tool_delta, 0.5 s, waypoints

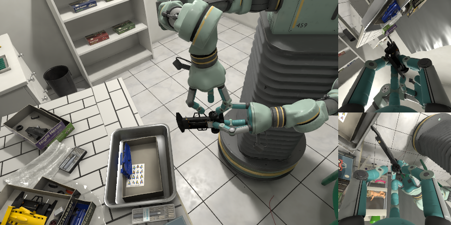R 78 443 416, 14 99 -2, 93 -13 35, 36, tips 0 -26 147, 22 13 146, -22 13 147. L 103 514 420, -98 15 12, -14 -13 -98, 7, tips 0 18 146, 6 -5 144, -7 -5 143. Camera 1468, -6 74 67, 100 8 0

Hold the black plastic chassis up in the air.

R500501504499500498501t500500500i500500500m499500500 L500500500500500482493t500479488i497516493m502512496
